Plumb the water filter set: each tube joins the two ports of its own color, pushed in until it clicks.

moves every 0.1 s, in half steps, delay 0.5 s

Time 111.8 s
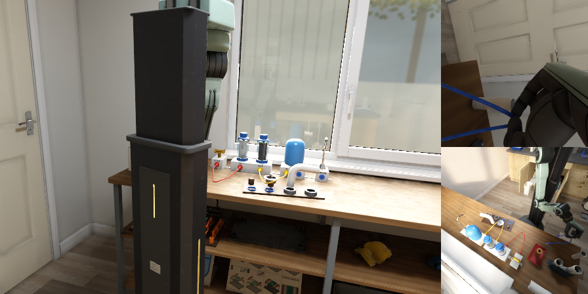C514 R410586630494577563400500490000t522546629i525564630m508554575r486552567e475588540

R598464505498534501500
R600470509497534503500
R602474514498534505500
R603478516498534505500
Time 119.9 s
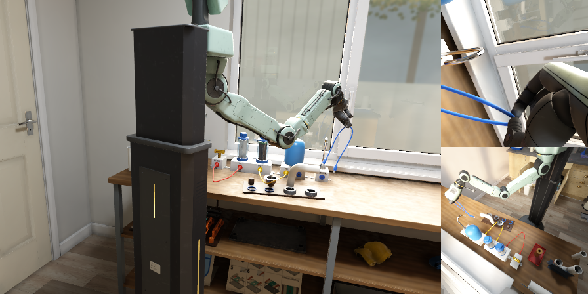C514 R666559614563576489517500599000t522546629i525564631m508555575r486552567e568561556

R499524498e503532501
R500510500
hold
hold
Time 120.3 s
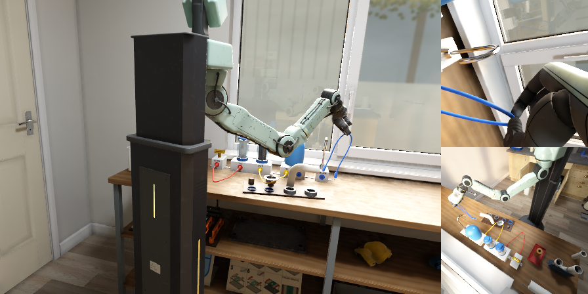C514 R666568614563577489517500599000t522546629i525564631m508555575r486552567e568571556

R498502501
hold
hold
R495520498
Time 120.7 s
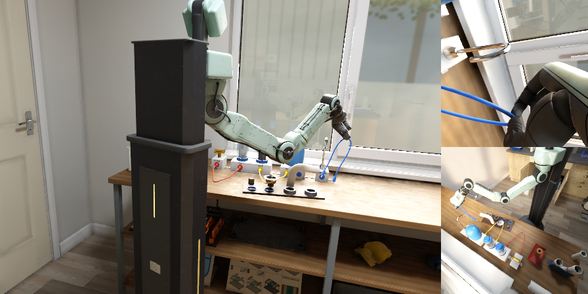C514 R666573614563577489517500599000t522546629i525564631m508555575r486552567e568577556

R493540492501500502500
R496542478501500504500
R499534458502504506500
R503530437504508509500
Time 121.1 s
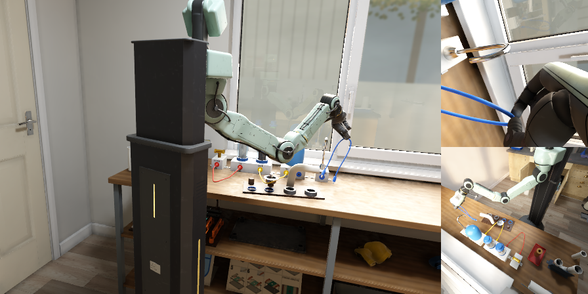C514 R666573614563577489517500599000t522546629i525564631m508555575r486552567e568577556

R508526422502510512500
R513530411504516516500
R517536412505520518500t502516491i503486491
R522544412505522518500t502514492i502487492
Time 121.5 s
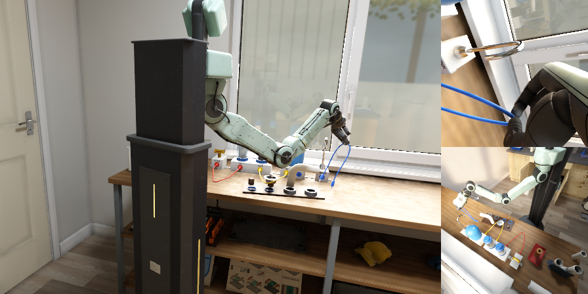C514 R665580611562578489518500598000t522546629i525564631m508555575r486552567e566582554

R523550414505522518500
R520560419506522517500i502487492
R521568426506522517500
R520576434506520517500
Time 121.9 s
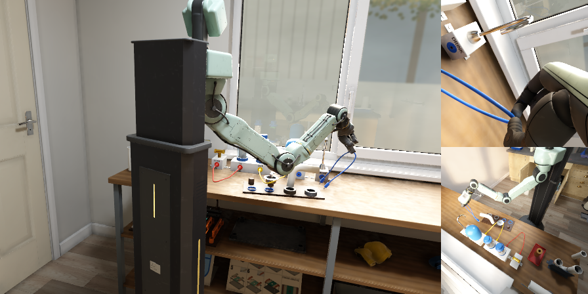C514 R667587593553584486528499596000t522546629i525564631m508555575r486552567e567586545

R516576442508518514500t502516491i503486491
R514578452507516512500t503519489i504484489
R513578461508512510500t503521487i504481487
R512574470507508508500t504524485i505479485
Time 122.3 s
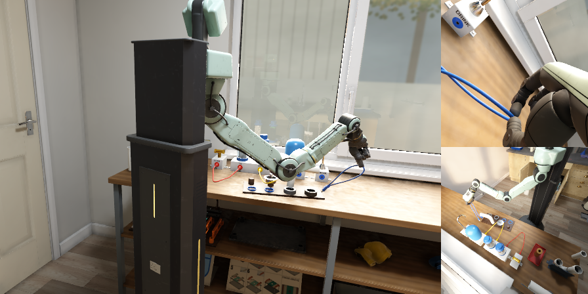C514 R671600574538591482544499590000t522546629i526563631m508555575r486552567e569589535

R508568476505506509500t504526483i505477483
R506558483505504507500t505528481i506475481
R505552490503502503500
R503546492503502503500t504525484i505478484
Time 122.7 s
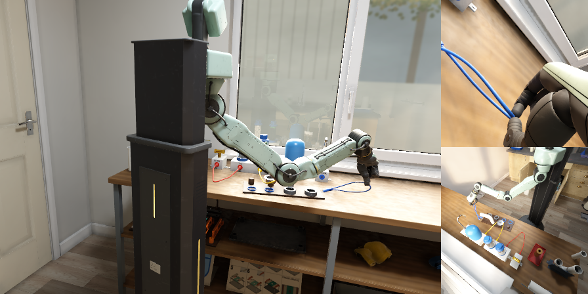C514 R674618562525595483555500583000t522546629i525564631m508555575r486552567e568592528

R502542493t503521487i504481487m500500498r500501498
R501524497t502517490i503485491
R500510500m500500499r500501499
Rt503520488i504483488m500500501r500500501
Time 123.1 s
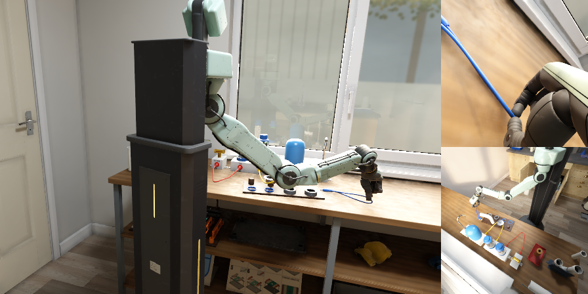C514 R676631557519597487559500581000t522546629i525563631m508555575r486552567e568593524

Rt503522486i504480486
Rt504525484i505478484
Rt505527482i506476482
Rt505528481i506475481m500499501
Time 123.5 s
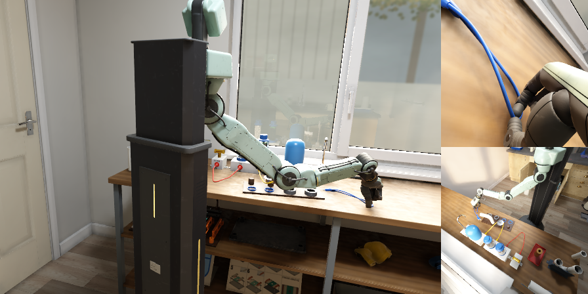C514 R676639556517598488559500581000t522546629i525563631m508555574r486552566e568594523

Rr500499501
hold
hold
hold
